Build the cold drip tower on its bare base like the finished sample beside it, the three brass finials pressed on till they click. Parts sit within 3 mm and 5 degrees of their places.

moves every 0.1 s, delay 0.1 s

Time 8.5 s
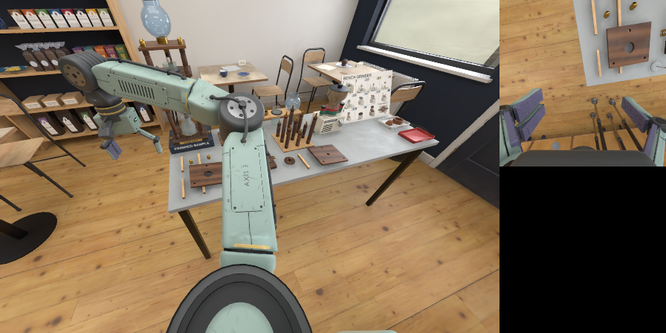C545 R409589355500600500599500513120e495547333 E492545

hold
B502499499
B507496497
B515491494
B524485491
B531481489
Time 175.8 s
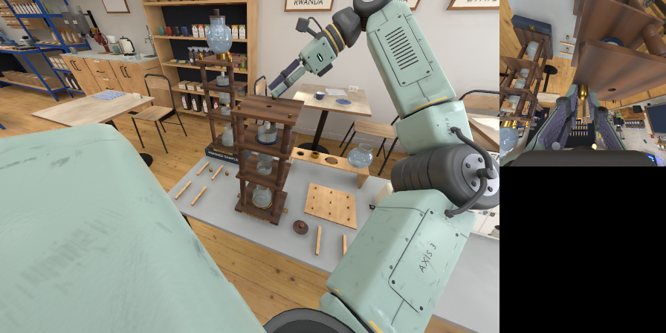C542 R520537375429570509487500401017e576547297 E548542

hold
hold
R500500500
R500501500499500500510
hold
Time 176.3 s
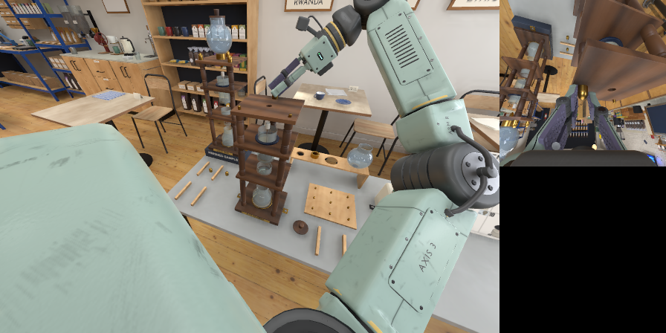C542 R520536375430570510487500401017e576547298 E548542

hold
hold
hold
hold
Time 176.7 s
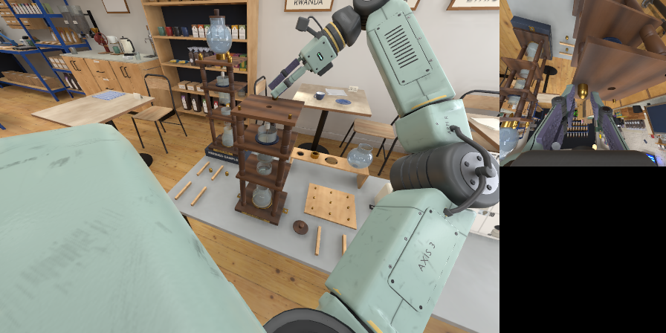C542 R520536375430570509487500401027e576547298 E548542

R500487500
R498474498501499501515
R487466490505495504500
R476467481509490508500e499496499
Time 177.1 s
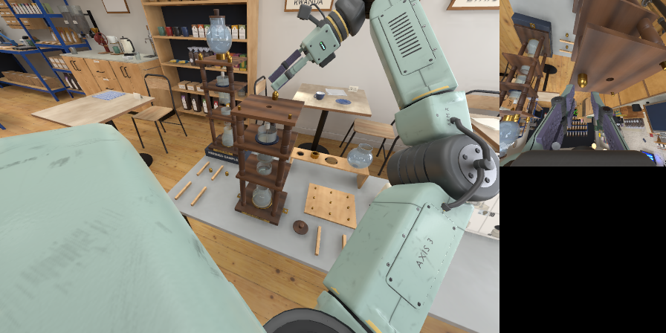C542 R518528373428569509490502401033e573543299 E548542

R466473475511486509500e503503499
R460477471513484509500e504508501
R457482470513483507500e500509505
R455485469514483506500e497508508
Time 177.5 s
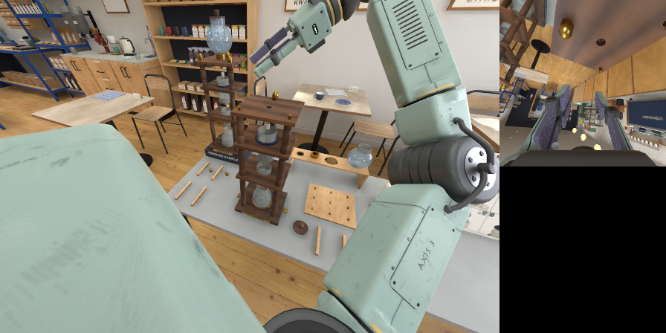C542 R502518362419559504510519402042e574545299 E548542

R454489470514483504500e493506511
R454492471514484502500e490503512
R453495472514483500500e486499513
R452498473514483498500e481496515
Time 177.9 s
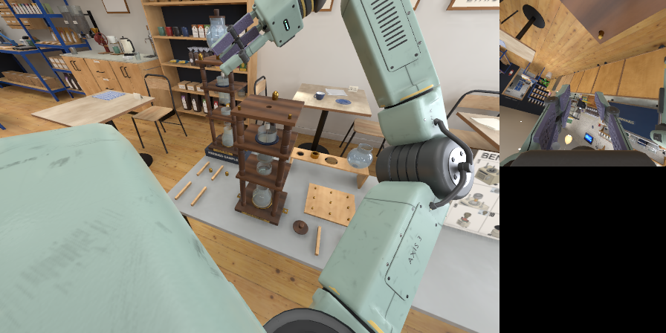C542 R486514351417556497528536411042e571546302 E548542

R451501474514483497500e473502523
R450504474514484496500e469502525
R451507477514484495500e469496520
R451509478515484494500
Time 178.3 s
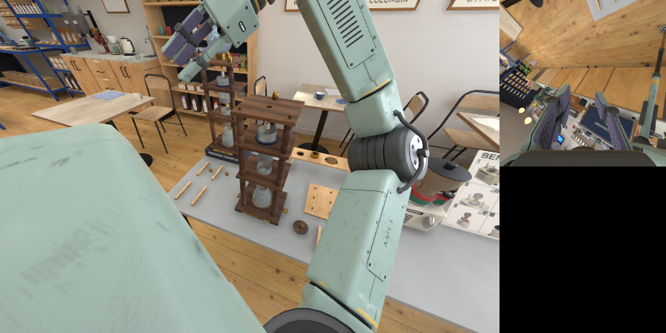C542 R463516339423563489552552432042e558545312 E548542

R451513481514484492500
R451516482514483491500
R451520485514483490500
R453524488514483490500
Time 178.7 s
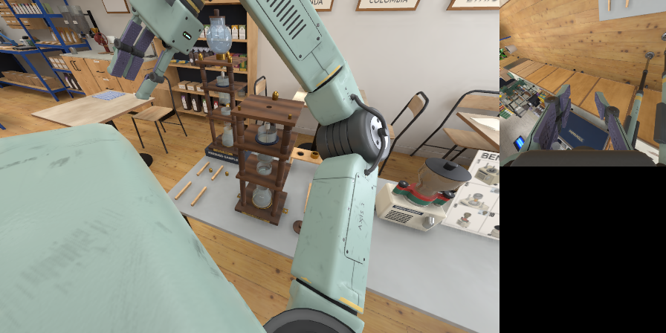C542 R445521333433573486570555455042e547541316 E548542

R455528492514483489500e457488507
R457532496514482487500e455489505
R460536500514482486500e453492505
R464539505512482486500e454498505
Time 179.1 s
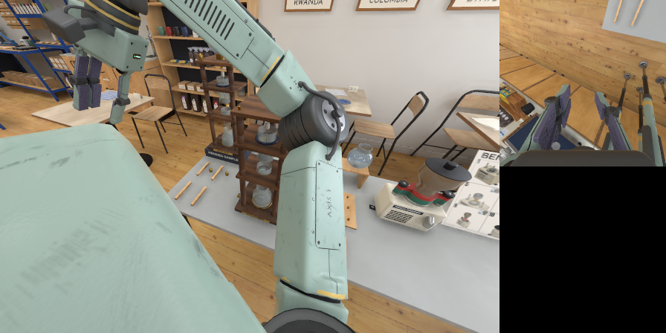C542 R425535330453587487588546489042e524536321 E548542

R469544511511482486500e456502504
R475545516510483486500
R482546520510483486500
R487548524509483487500
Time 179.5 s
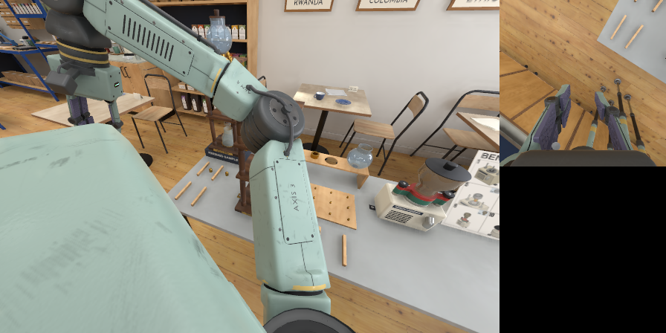C542 R414553336475596491595526518042e506538322 E548542

R493548527507483487500
R498548529505483487500e477510501
R503545530504484488500e482508500
R507544532504484489500e485512502
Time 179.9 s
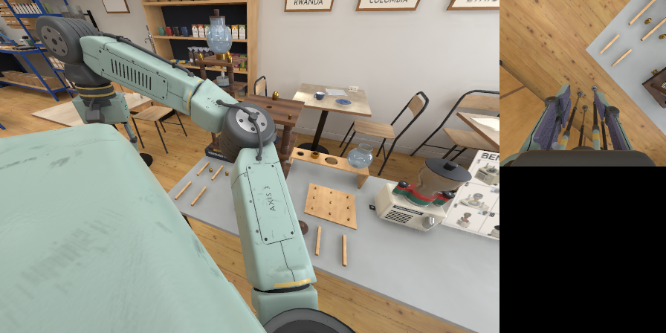C542 R413573348495600495590507543042e496543323 E548542

R511542533503485489500e488516503
R514542533502485489500
R517540533501485490500
R519539533501484490500
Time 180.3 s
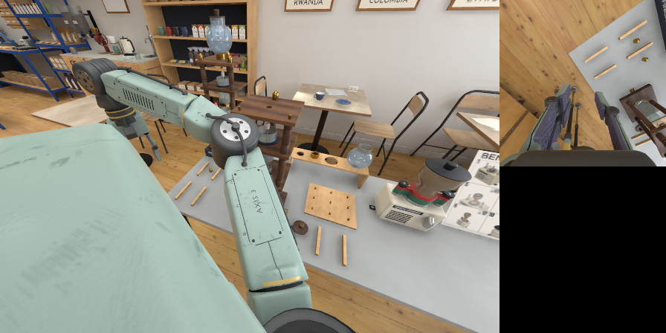C542 R418590361511599498579493561042e491551325 E548542

R522538534500484490500
R524538534499484490500
R526535533498485491500e495515502
R528534532498484491500e497513502
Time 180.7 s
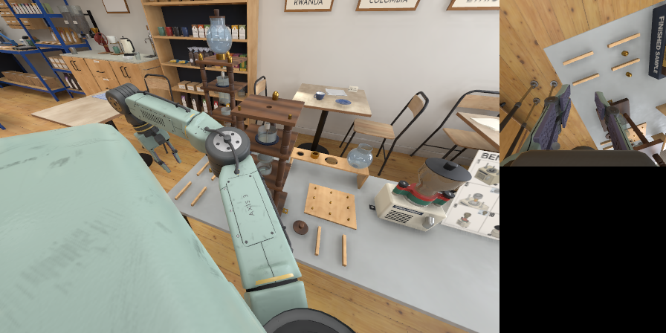C542 R426604373524597500564485576042e488557326 E548542

R531533533497483491500
R529530529497484492500
R519519519498490494500
hold
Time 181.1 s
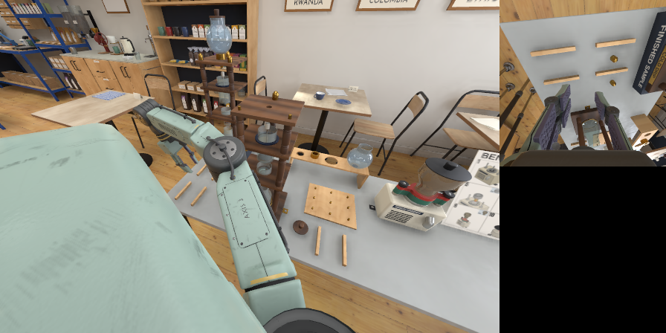C542 R439618386536593501542482589042e486564327 E548542

hold
hold
R500500500
hold
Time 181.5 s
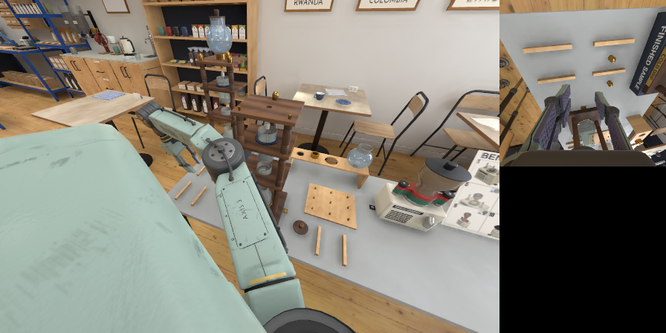C542 R439617386536593502542482589042e486564327 E548542

R507506506499496498500
R521518518496489495500
R534527527494483492500
R539530528493481490500
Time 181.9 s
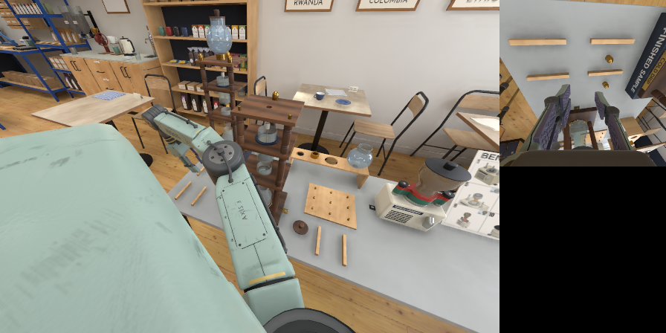C542 R446624392541591503529484594042e485568327 E548542

R541527527492480490500
R542526525491479489500e502515502
R541523523491479490500e506512502
R535518518492482492500e509510503
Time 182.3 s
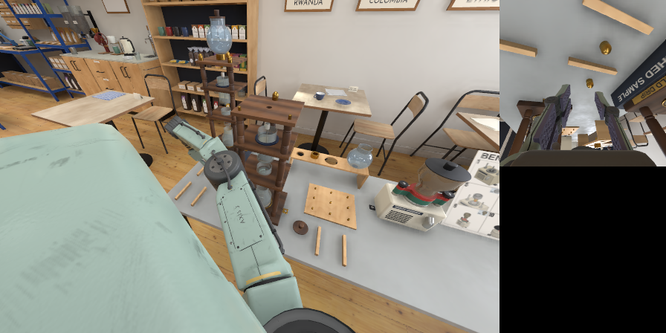C542 R463634403553585506498494600042e486575328 E548542

R524512512494487494500e506508502
R511505506
R502501501
R500500500
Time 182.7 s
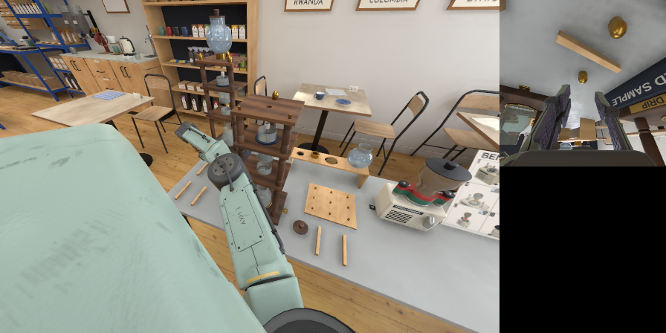C542 R470637406557582507487500599042e487577328 E548542

hold
hold
hold
R500510500500500500490
R500519500
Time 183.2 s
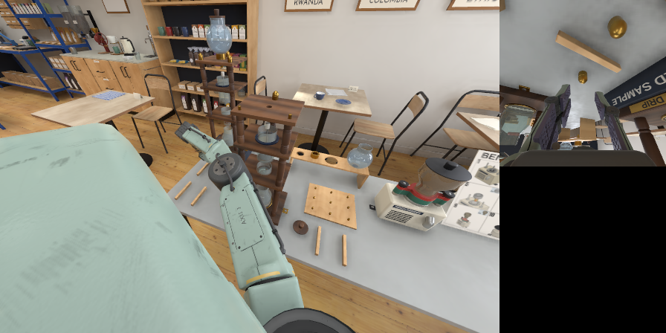C542 R470637406557582507487500599042e488577328 E548542

R500521500
R500514500
R500507500
R500503500500500500468
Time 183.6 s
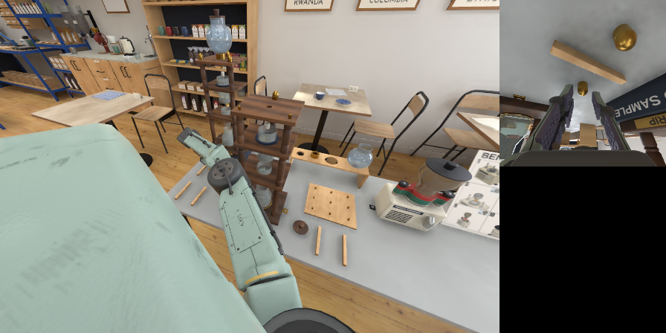C542 R470645406557582507487500599032e486581328 E548542

hold
R499501500
hold
R500501500
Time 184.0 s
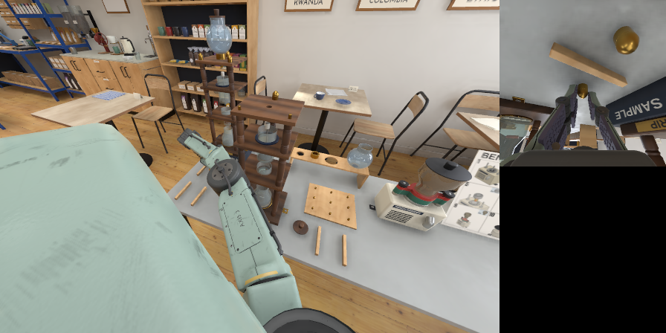C542 R470645406557582507487500599017e486582328 E548542

hold
hold
R498490501500498500500
R493479502500494500500
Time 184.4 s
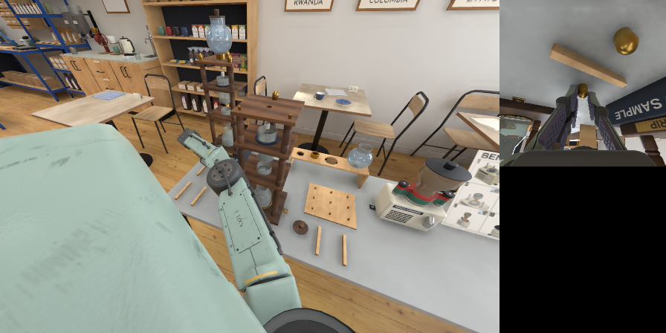C542 R470645406557582507487500599016e486581328 E548542

R480468506499485501500
R466465508497476502500
R458462507497472502500e493473497
R458461504497472502500
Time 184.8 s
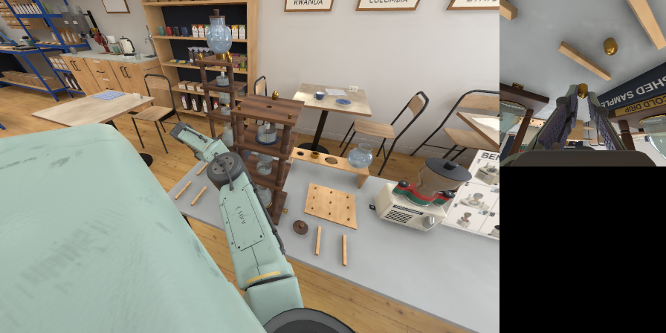C542 R462634408553583516468502595016e486575328 E548542

R461458501497475502500
R462458498497478502500
R464457495498480502500
R466455492498481502500
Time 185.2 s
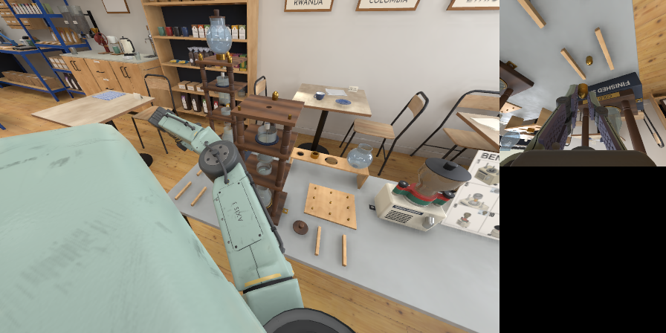C542 R444616408541585532434504575016e483562326 E548542

R470454490498483502500e497473491
R473454487499485502500
R475451485499485502500
R479451483499485502500
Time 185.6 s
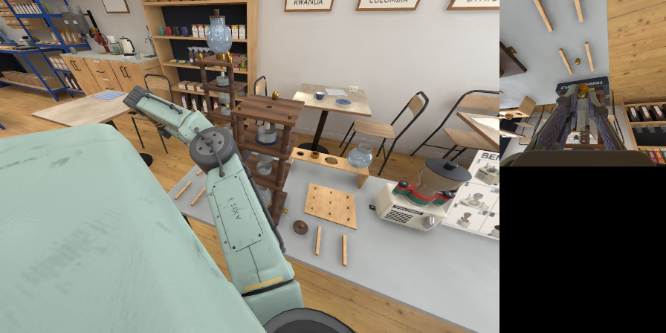C542 R432596404530587539418504557016e482552322 E548542

R483450481499486502500
R488450479500487502500e512471492
R493448477500487503500e519469492
R498449476500487503500e524474494
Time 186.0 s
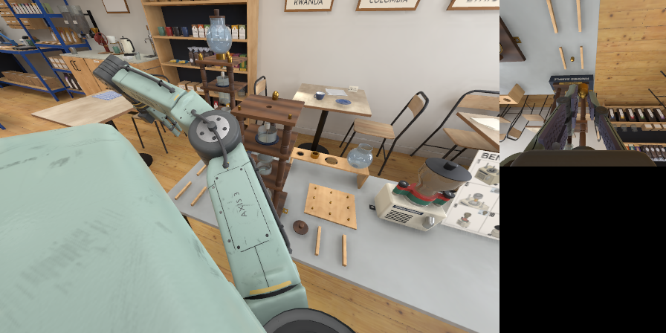C542 R425578397521588543409502541016e485543320 E548542

R505451475501486503500e530484501
R510452475501486503500e534488502
R517453475502487503500e538490501
R522454474502487503500e540491500
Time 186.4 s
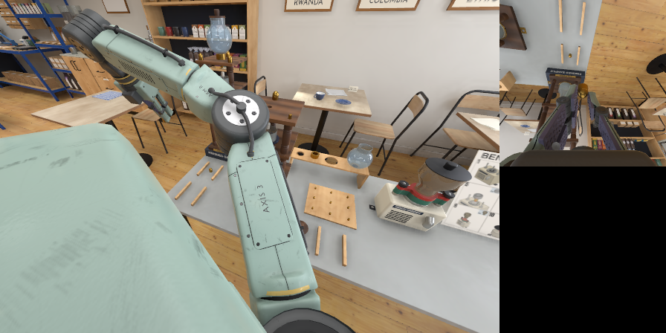C542 R427556385507588548402497520016e501534319 E548542

R527459474503487503500
R532463476503487503500
R536466477503487503500
R540468477504487503500
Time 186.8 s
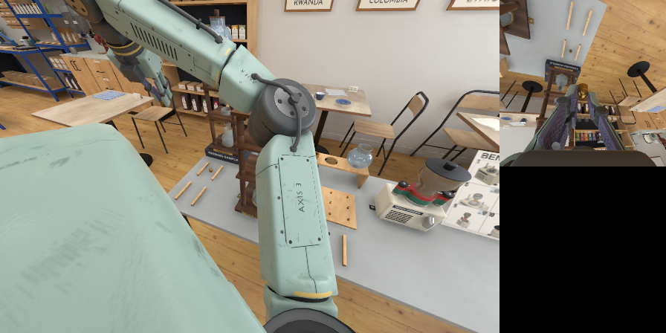C542 R439539375493585552400492501016e520530318 E548542

R543472479504487502500e552499489
R545476481504487502500e551503488
R548480481504487502500
R550484483504488501500
